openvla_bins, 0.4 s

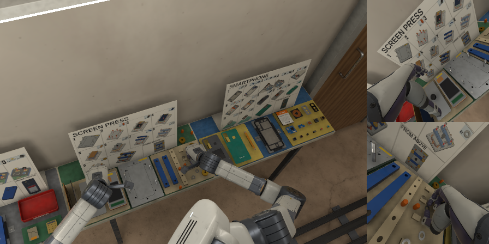R 32 171 1539, -9 48 87, -40 -82 41, 3, tips 17 33 106, 18 59 108, 7 44 68, -10 42 60, -22 40 54. L -291 230 1273, -8 51 86, 24 84 -48, 96, tips 15 12 123, 21 -106 124, 4 -106 125, -13 -107 122, -28 -104 102. Base. Camera 1404, 8 -51 -86

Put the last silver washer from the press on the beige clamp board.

128 128 128 128 128 128 24 128 122 129 128 134 129 128 128 128 128 128 128 128 128 128 128 128 128 128 128 128 255 128 128 128 128 128 128 128 128 128 128 128 128 128 128 128 128 128 128
